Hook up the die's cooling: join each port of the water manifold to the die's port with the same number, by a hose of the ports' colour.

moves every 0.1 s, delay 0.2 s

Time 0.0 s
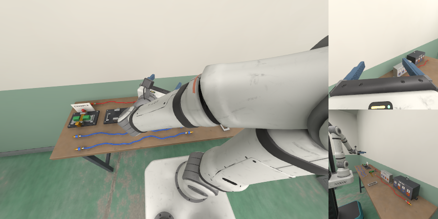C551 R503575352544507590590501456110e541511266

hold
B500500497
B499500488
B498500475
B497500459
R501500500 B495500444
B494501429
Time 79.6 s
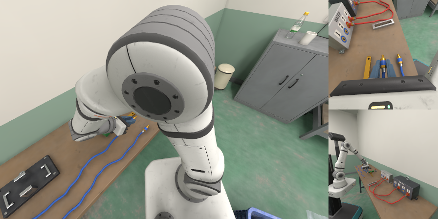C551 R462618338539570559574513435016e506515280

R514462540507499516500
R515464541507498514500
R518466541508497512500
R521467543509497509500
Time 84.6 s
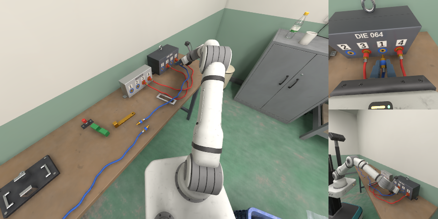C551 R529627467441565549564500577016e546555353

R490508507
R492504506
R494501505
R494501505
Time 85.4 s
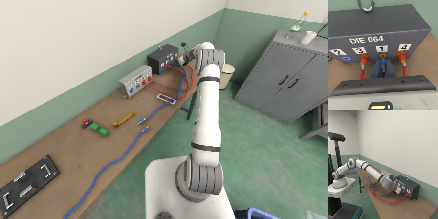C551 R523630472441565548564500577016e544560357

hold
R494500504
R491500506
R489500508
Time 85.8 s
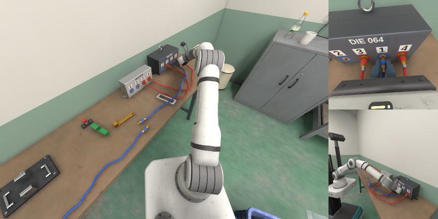C551 R522630473441565548564500577016e543560357

R488501508
R486501510
R484501511
R485501511
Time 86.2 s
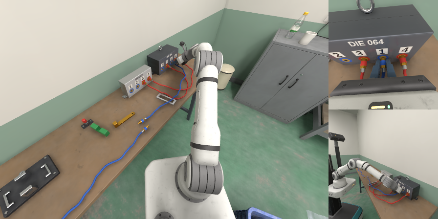C551 R521630474442566548563500577016e542562358

R487501509
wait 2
R491501506
R494501504
R498501501
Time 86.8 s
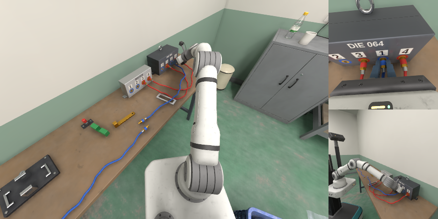C551 R521630474442566548564500577016e542562358

R501500499
hold
R501500499
hold
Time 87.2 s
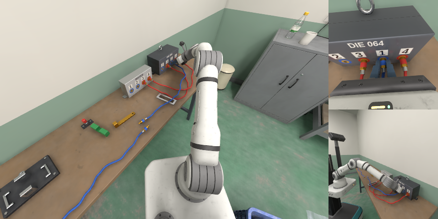C551 R521630473442565549564500577016e543561357

hold
R501500499500500500520
hold
hold
R500500500
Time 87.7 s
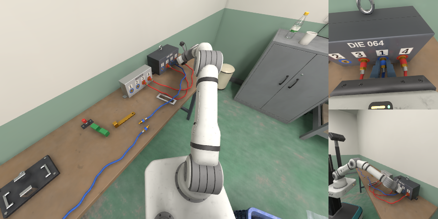C551 R521630473442565549564500577021e543561357

hold
hold
hold
hold
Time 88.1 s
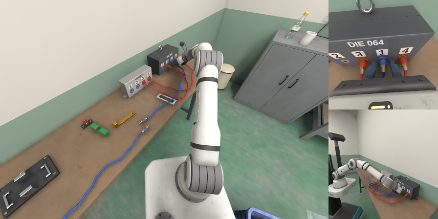C551 R521630473441565549564500577036e543561357

R502487498
R503475495
R497475487
R489484480
R483492477
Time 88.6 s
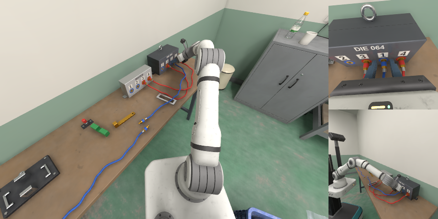C551 R521623471441565549564500577036e542556354

R483498477
R486506483
R490510491
R494513498
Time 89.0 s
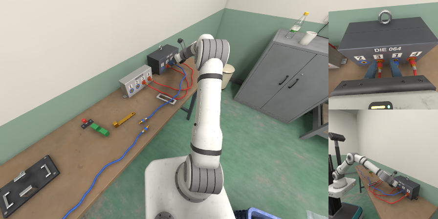C551 R514623462442565549564499577036e539547348

R496515501
R497515502
R498514502
R499509501
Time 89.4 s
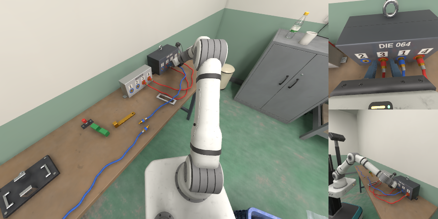C551 R512628462441565549564500577036e538549349

hold
hold
R500499500500500500464
hold
hold
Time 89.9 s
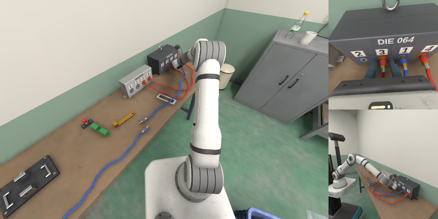C551 R512630462441565549564500577036e538550350

hold
hold
hold
hold
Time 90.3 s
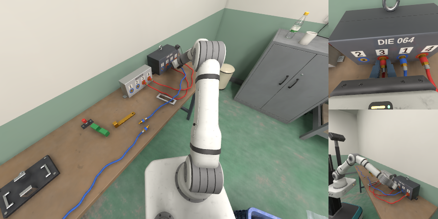C551 R512630462441565549564500577017e538550350

hold
R497499502
R494499504
R491499506
R489499508
R488500509
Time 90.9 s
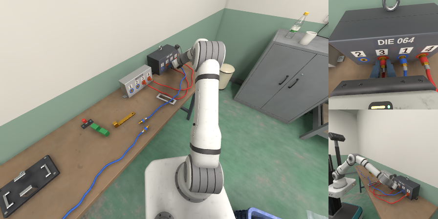C551 R512630463442566548564500577017e537550351

hold
hold
R492500506
R495500503
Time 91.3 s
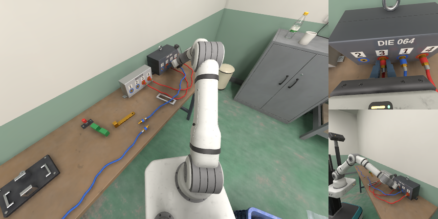C551 R511630463442566547564500577017e537551351

R498500501
R501500499
hold
hold
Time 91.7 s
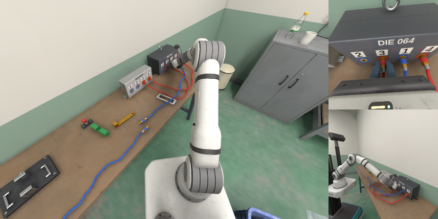C551 R512630462442565549564500577017e538550350

R501500499500499500520
hold
R500500500
R500499500
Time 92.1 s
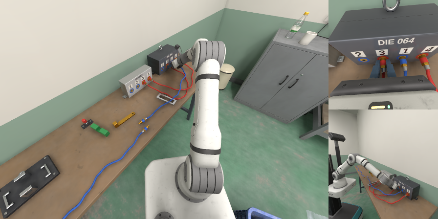C551 R512630462441565548563499577021e538550350

hold
hold
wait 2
R505488496
R510476490
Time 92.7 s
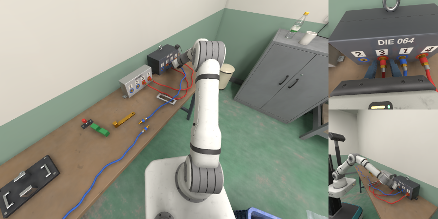C551 R512630462441565548563500578037e538550350

R514465482500499500500
R513463475500497499500
R502474462500491497500
R489488449499485495500
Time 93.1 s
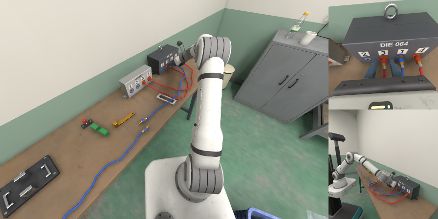C551 R516620457441565548562500578037e540541342

R482496444499482494500
R481498443500481494500
R480498443500481495500
R480499443500480496500
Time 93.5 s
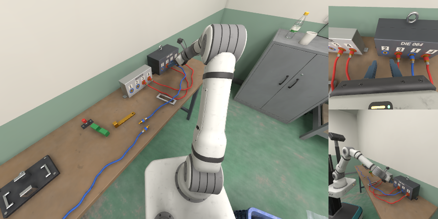C551 R512614436437569535544496590037e538531330

R481500444500480497500
R482501445500480497500
R482502445500480498500
R483503446499480499500
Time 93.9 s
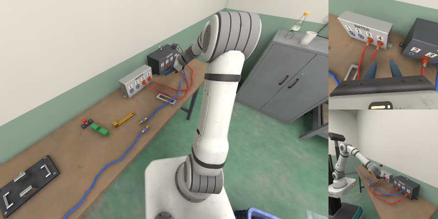C551 R502613409433573514514493599037e535524320

R483504447499480499500
R483505448499480499500
R484506448499480500500
R485507450498480501500
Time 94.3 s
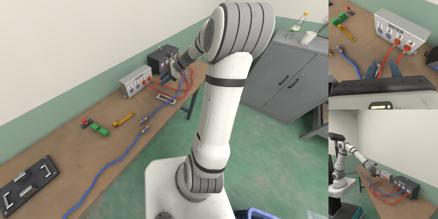C551 R495614390433574497489494599037e532519311

R485508451497480501500
R486510452496480501500
R487510454496481502500
R488510457496482502500
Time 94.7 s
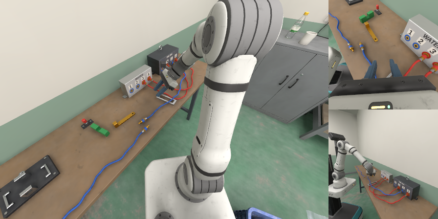C551 R488617368436573476461496592037e529518308

R490509465496485502500
R492509474497488502500
R495510483498493501500
R496511490499496500500
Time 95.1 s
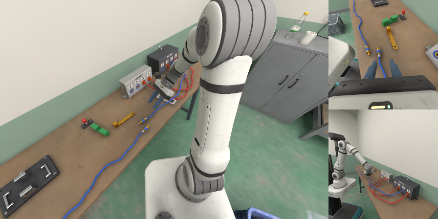C551 R483621352441569457440499580037e526518308

R498508496
hold
hold
hold
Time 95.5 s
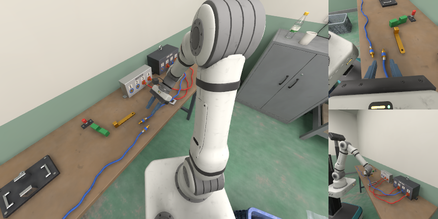C551 R482625348444568453436500577037e525519310

hold
R492504494
R484509487499500501500
R480513483
R481513484
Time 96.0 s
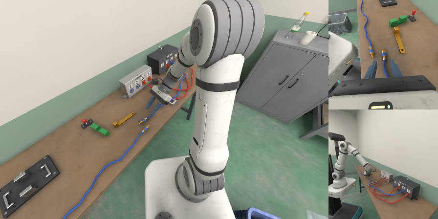C551 R479626346443568453436500577037e524519310

R486511488
R492510493500500500497
R496510496
R497510497500500500495
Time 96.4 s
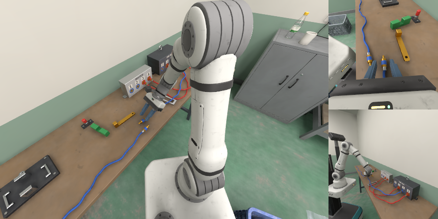C551 R473631341443567452436500577037e521520311

R497510498
R498510499
hold
hold
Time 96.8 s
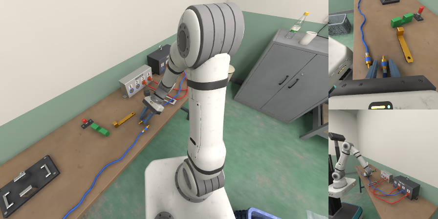C551 R471636340443567452436500577032e519521314

hold
R500500500500500500468
hold
hold
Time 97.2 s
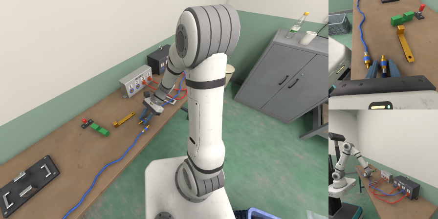C551 R471637339443567452436500577032e519522314

hold
hold
hold
hold
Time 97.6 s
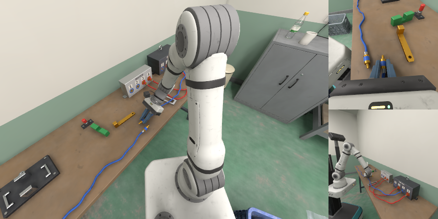C551 R471637339443567452436500577017e519522314

hold
R500486499
R500471500501501500500
R499464502505503502500
R498465504510506504500
R497467507513508505500
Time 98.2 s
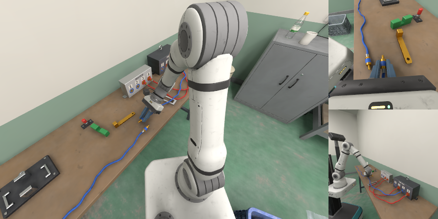C551 R471629340442568454437499577017e522518305

R496468508514509506500
R495472514513511506500
R494475521511513506500
R493479529508516506500
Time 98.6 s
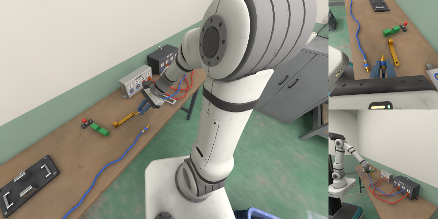C551 R469615343433570475447479582017e527512288

R492483534505517506500
R492487535503518505500
R492489533501518505500
R493493528499519504500
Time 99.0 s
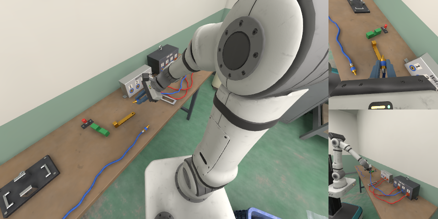C551 R466607356425566499469467589017e529512284

R495498525497519504500
R496501521495518503500
R497503519494518503500
R498504517494518503500
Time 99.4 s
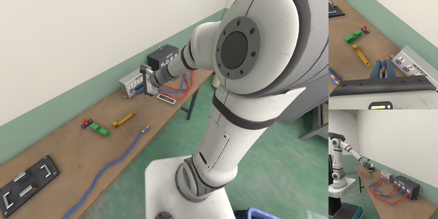C551 R464605368423562518497468595017e528512285

R499506514493517502500
R499508513492517502500
R499509512492517502500
R499510511492517502500
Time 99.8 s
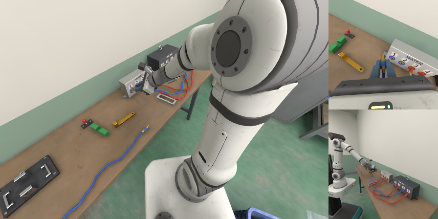C551 R463608375428562533526480595016e527512287

R499510509492517502500
R500511509492517502500
R500513508492516502500
R498519509492514501500
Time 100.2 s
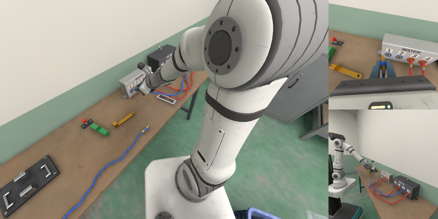C551 R463612379435564541547490588016e525513289

R496524509493512501500
R494524507
R495521505499503500500
R495514504
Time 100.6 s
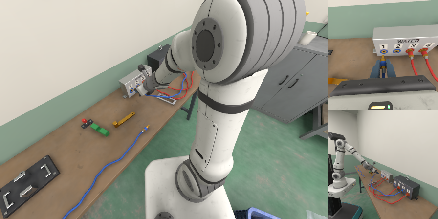C551 R462621383442567546563500578016e521515296

R495508504
R497503502
hold
hold
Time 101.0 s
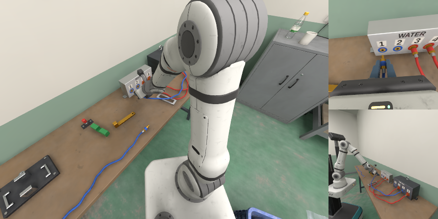C551 R460626385443567547564501577016e518516301

hold
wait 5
R495504504
R490508508
R489508509
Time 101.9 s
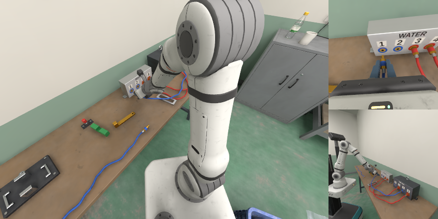C551 R459626385443567547564500577016e518517302

R492504507
R493501505
R494500505
R494500505
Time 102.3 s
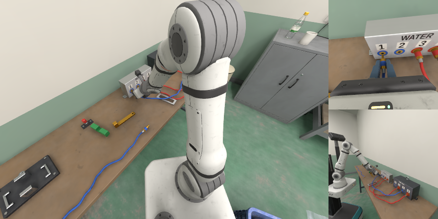C551 R455629389443567547564500577016e515519306

R494499504
hold
R496500503
R497500502
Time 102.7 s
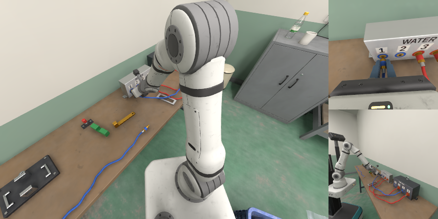C551 R453629390443568547564500577016e514519307

hold
hold
R495500504
R492500506
